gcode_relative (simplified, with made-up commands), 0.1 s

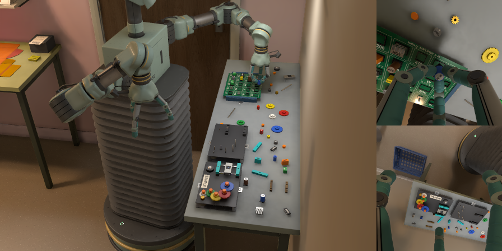R 285 -444 321, 0 0 -100, 0 100 0, 142, tips 0 -82 147, 71 41 147, -71 41 147. L 477 333 79, 0 0 -100, 93 -37 0, 12, tips 0 14 146, 12 -7 147, -13 -8 146. Base. Camera 905 -1489 1164, -33 74 -59, 92 38 -4

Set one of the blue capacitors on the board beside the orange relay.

T2 G91 G1 X-4.5 Y14.9 Z1.1 A0.2 B-0.4 C-7.6 S0.0
